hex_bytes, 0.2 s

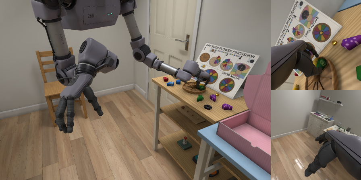R -154 312 424, 21 93 -29, -61 -10 -79, 96, tips 15 -12 123, 26 105 124, 5 106 125, -16 106 122, -40 102 103. L 443 512 1076, 11 93 35, -91 24 -35, 22, tips 14 -21 125, 23 -72 126, 5 -44 70, -11 -40 63, -27 -38 57. Base. Camera 566, -1 45 89, 100 1 0

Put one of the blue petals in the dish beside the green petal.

8008008008008008000008008008008008008008008008008008008008008008006DE8AE7B184489B6D1B1680182F8008007DA8008007FF8148037FE8157F980B80F800800800
